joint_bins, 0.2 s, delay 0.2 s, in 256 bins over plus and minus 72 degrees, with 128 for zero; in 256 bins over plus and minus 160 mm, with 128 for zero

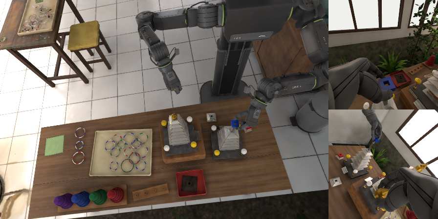R joints 126 107 -110 129 94 -71 -3, 372 -373 1172, 0 0 -100, 89 45 0, 18, tips 12 24 104, 20 53 105, 5 55 105, -9 36 47, -18 35 43. L joints 69 17 -71 99 39 -63 95, 552 -116 1140, 2 -64 -77, -100 -3 0, 15, tips 13 -20 104, 13 -57 105, 6 -37 53, -9 -36 47, -18 -35 43. Torso joints 844. Base. Camera 892 -304 2073, -41 -13 -90, -1 99 -14

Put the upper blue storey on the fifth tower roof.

128 128 128 128 128 128 128 9 128 128 128 128 128 128 128 128 128 128 128 128 128 128 128 127 128 128 127 128 129 128 0 128 128 128 128 128 128 128 128 128 128 128 128 128 128 128 128 128 128 128
